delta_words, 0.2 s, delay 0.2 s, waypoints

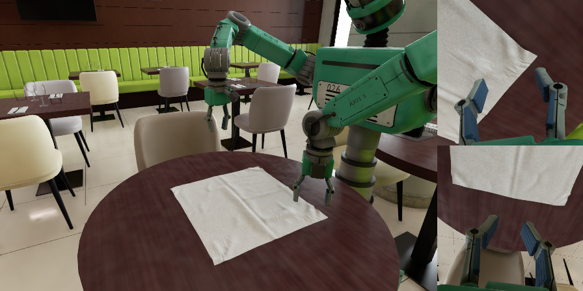R -6 277 826, 0 100 0, -90 0 -43, 36. L 250 409 592, 0 100 0, 96 0 -26, 69. Base. Camera 1219, 0 38 92, 100 1 0

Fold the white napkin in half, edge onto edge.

R down 10 close 1 L left 10 near 5 tipaway 0 close 34 B500500500
